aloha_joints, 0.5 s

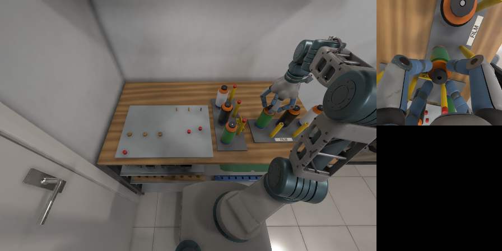R joints 59 -48 9 101 0 70 -164, 497 -214 166, 0 0 -100, -89 46 0, 42, tips 0 -31 157, 31 0 157, 0 30 158, -31 0 157. Torso joints 545. Base. Head 2 55. Camera 12 165 686, 57 2 -82, 3 -100 0
[1.037, -0.834, 0.159, 1.757, -0.009, 1.225, -2.863, 0.26, 0.000, -0.031, 0.157, 0.031, 0.000, 0.157, 0.000, 0.030, 0.158, -0.031, 0.000, 0.157, 0.545, 0.000, 0.000, 0.000, 0.033, 0.960]

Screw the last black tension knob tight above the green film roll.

[1.078, -0.892, 0.172, 1.737, -0.008, 1.232, -2.818, 0.19, 0.000, -0.025, 0.157, 0.025, 0.000, 0.157, 0.000, 0.024, 0.158, -0.026, 0.000, 0.157, 0.545, 0.000, 0.000, 0.000, 0.033, 0.960]
